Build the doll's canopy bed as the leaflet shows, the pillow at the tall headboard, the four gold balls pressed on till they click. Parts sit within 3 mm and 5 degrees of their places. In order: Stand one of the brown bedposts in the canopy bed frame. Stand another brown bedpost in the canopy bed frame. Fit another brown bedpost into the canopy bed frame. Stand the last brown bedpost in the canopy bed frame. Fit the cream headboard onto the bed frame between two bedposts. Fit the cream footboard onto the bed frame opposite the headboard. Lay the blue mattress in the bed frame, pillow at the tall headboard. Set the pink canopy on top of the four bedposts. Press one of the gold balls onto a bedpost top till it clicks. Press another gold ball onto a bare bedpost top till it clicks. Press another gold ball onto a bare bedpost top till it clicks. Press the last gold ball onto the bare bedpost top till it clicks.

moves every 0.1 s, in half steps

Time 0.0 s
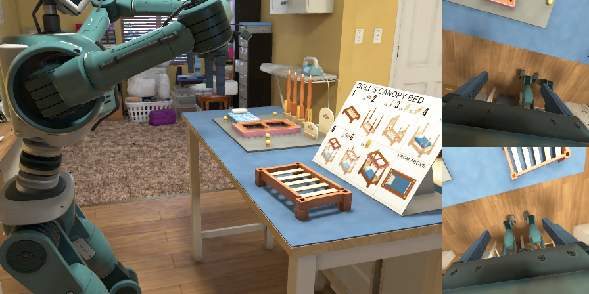C517 R496547522499600500527500404110e495504448 L477547613500600499526499403110e402491622

hold
R500494500 L500494500
R500482500e500482500 L500482500e500482500
R500464500e500464500 L500464500e500464500
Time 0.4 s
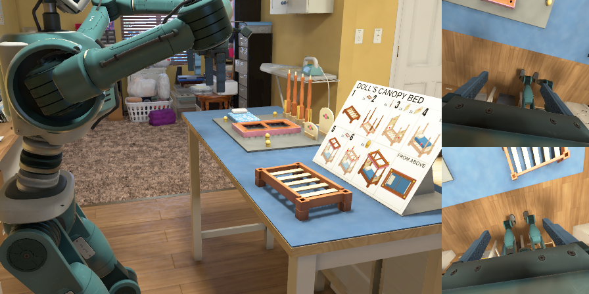C517 R497544522499600500527501404110e495502448 L477544613500600499526499403110e402489622

R500452500e500454500 L500452500e500454500
R500446500e498452501 L500446500e501454498
R500452500e498456501 L500452500e501456498
R500460500e500460500 L500460500e500460500
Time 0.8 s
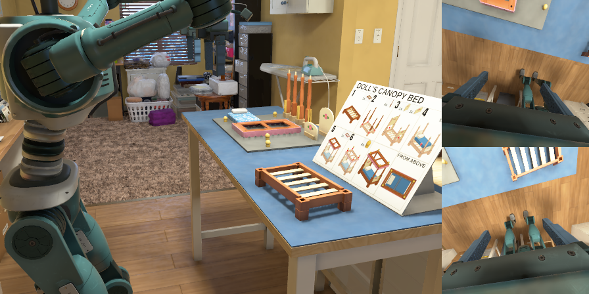C517 R496534522499600500527501404110e494493448 L477534613500600499526499403110e402480622

R500464500e502462501 L500466500e499460502
R500474500e502466499 L500474500e499464504
hold
hold
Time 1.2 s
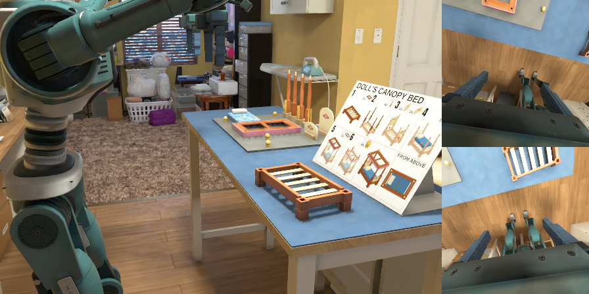C517 R496529522499600500527500404110e495486448 L477530613500600499526499403110e402473622

hold
hold
hold
hold
B501503497
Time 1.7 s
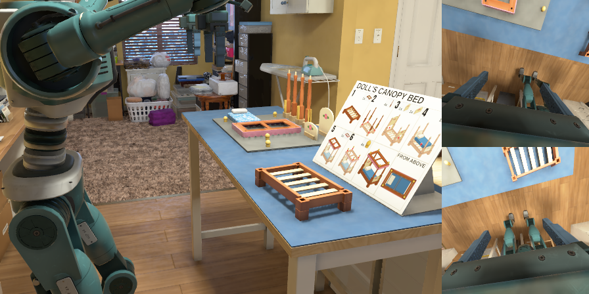C517 R496529522499600500527501404110e495486448 L477530613500600499526499403110e402473622

B504507491
B507511486
B509514481
B511518476
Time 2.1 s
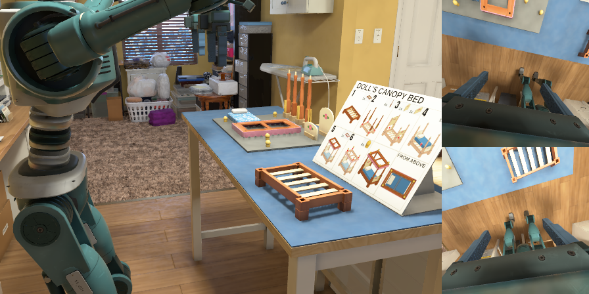C517 R499529523499600500523501403110e494486449 L482530615500600499523499403110e408473626

B513522471
B515526466
B517528463
B520531459
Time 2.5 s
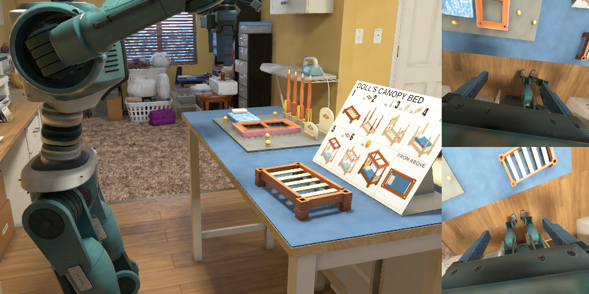C517 R504529525499600500514501401110e492486451 L496530618500600499513499401110e424473636

B521533456
B522535453
B523536452
B524537451
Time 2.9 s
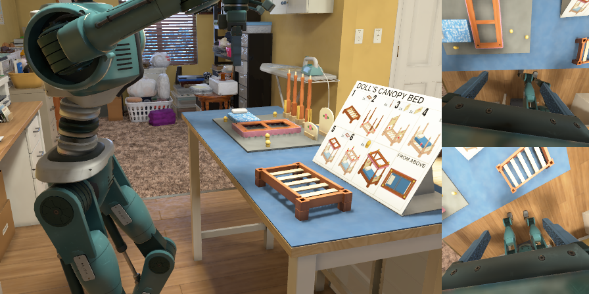C517 R512529526499600501500501400110e490486455 L517530619500600499499499400110e448473647

B524538449
B524538449
B524538449
B524537450
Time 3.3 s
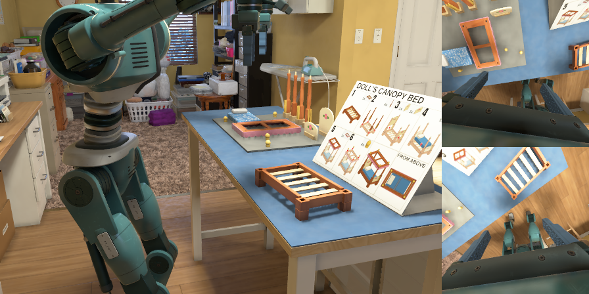C517 R521529526500600501485501401110e489486459 L540530618500600499484499401110e475473656

B523536452
B522535454
B521533456
B519530459
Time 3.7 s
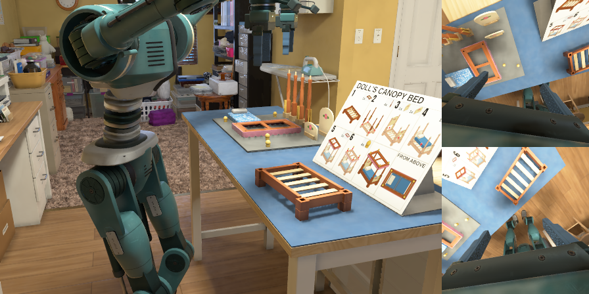C517 R529529526500600501471501404110e488486463 L561530613500600499471499404110e502473660

B517528463
B515525467
B514522471
B511519475
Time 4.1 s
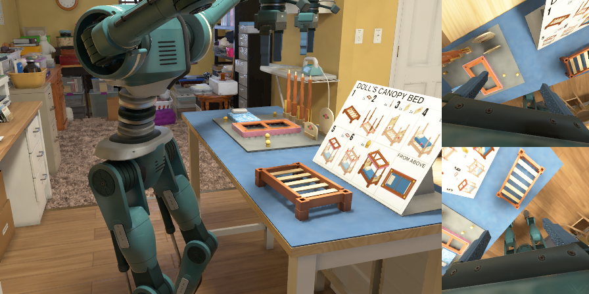C517 R535529524500600501462500408110e488486466 L575530608500600499461499408110e522473661

B509515480
B506511486
B504507491
hold
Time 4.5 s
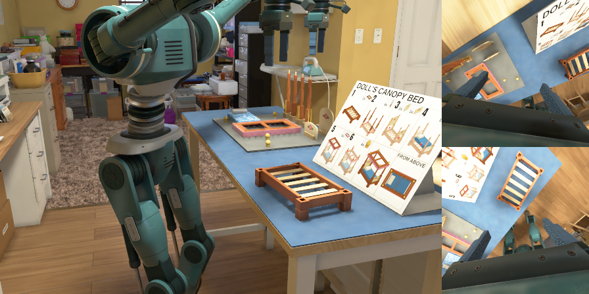C517 R537529523500600501458500409110e488486468 L582530605500600499457499410110e531473661

hold
hold
hold
L501498504500498500500
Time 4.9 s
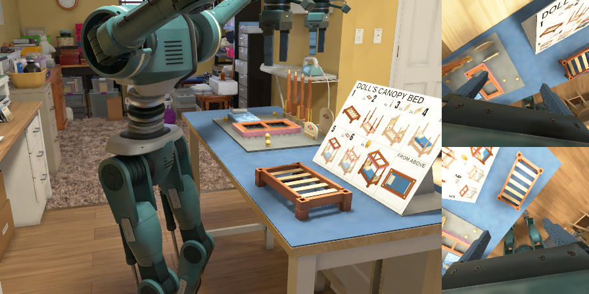C517 R537529523500600501458501409110e488486468 L582530605500600499457499410110e531473661

L503496513501496498500
L502492523503494497500
L502490532503492497500e484496514
L504488540503490497500e479494517
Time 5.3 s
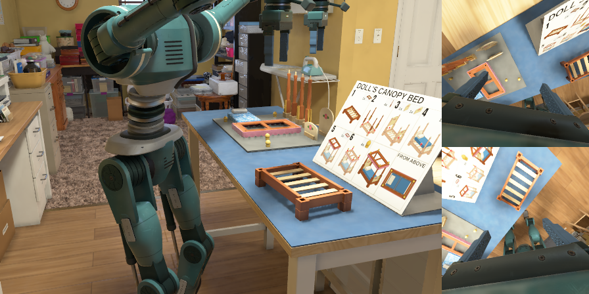C517 R537529523500600501458501409110e488486468 L582528609501600500460501408110e529473663

L504486549501486496500e475498522
L502486556503484495500e472500526
L498486562503484495500e468502529
L495486565503482495500e467506531
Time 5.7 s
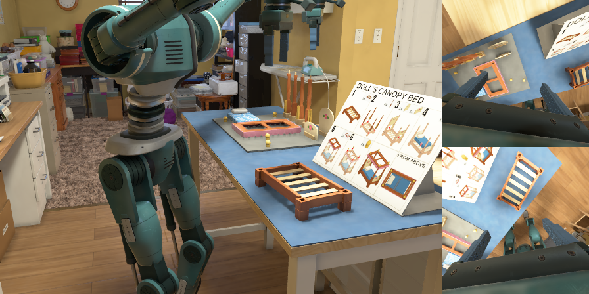C517 R537529523500600501458501409110e488486468 L583525621505600502471504404110e523473668

L494488571501480496500e464510534
L491492572501478496500e462512533
L487496573501478496500e462516535
L483500572501478498500e464522536
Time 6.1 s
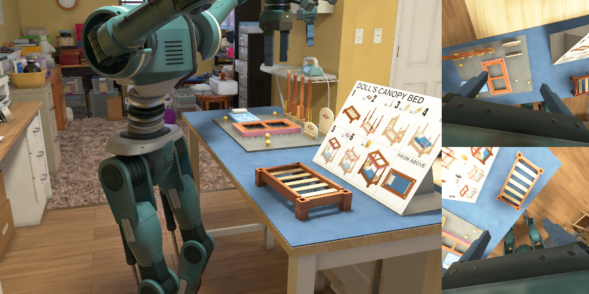C517 R537529523500600501458501409110e488486468 L581523636508600504487505401110e515476676

L482506570498478499500e466528534
L481512565498478501500e469534533
L481518557498480501500e471536530
L480522551498482501500e474538528
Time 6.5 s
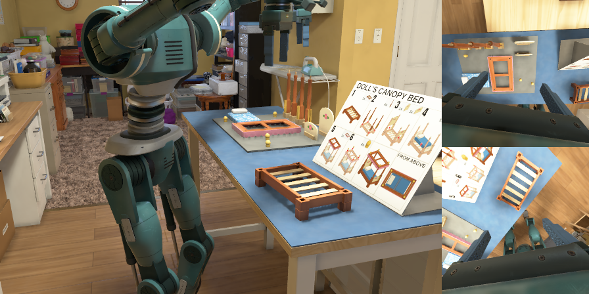C517 R537529523500600501458501409110e488486468 L577526650507600502502502400110e508483684

L480526544495484503500e479542525
L483530535495486505500e484544523
L485532525497488505500e491544518
L487532517497490503500e496546515
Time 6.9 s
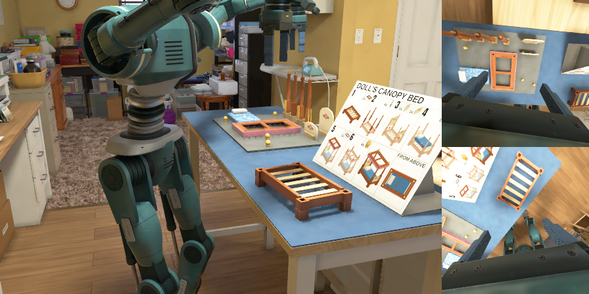C517 R537529523500600501458501409110e488486468 L574532658504600499513499401110e504493689

L489532510497492503500e501548513
L493530502497494505500e508546508
L497528497497496505500e511540505
L500526494e514536502
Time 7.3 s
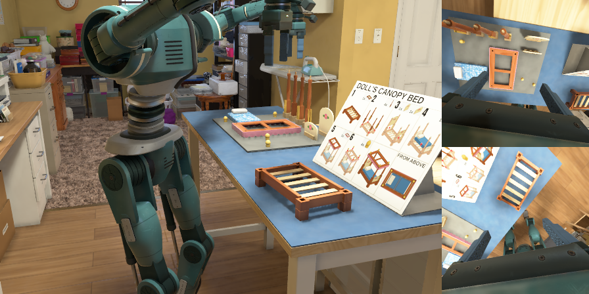C517 R537529523500600501458501409110e488486468 L572538659502600497518496402110e505502691

L501522490499500502500e515534500
L504518486501500502500e517530498
L504514485e518522496
L504510485e518520496
